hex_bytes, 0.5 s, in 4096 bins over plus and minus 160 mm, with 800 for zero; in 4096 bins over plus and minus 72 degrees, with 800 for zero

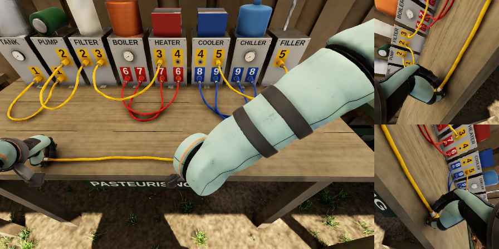R 75 377 234, 34 94 5, 2 -6 100, 22, tips 12 22 104, 18 57 105, 4 57 105. L -385 378 238, -35 94 5, 0 5 -100, 13, tips 13 -28 103, 17 -54 104, 4 -55 104. Base. Head 0 27. Camera 390, 0 71 70, 100 0 0

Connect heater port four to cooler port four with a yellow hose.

7FD8098048037F27FFE557FE8268018007A48088007AB801800800800800800800FFF8017CB7ED8018238018008217F6800800800800800
